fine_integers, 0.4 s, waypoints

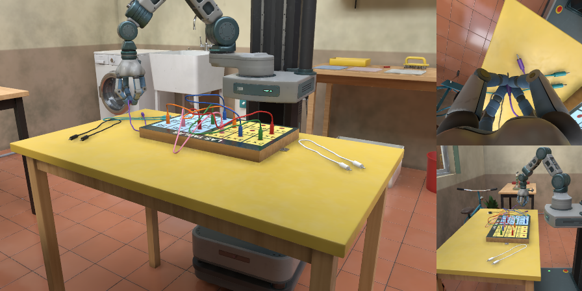R 312 -417 68, 0 0 -100, 42 91 0, 12, tips 0 -13 154, 9 0 152, 0 18 156, -19 0 156. Base. Camera 1447 556 349, -84 -44 -31, -46 89 -1
31202,-41718,6753,6790,30635,-63,1244,0,-1336,15351,869,0,15166,0,1808,15600,-1894,0,15619,0,0,0

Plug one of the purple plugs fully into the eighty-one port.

30660,-35753,14682,11723,28432,-1196,0,0,-1085,15253,520,0,15016,0,608,14948,-593,0,14968,14,0,-1
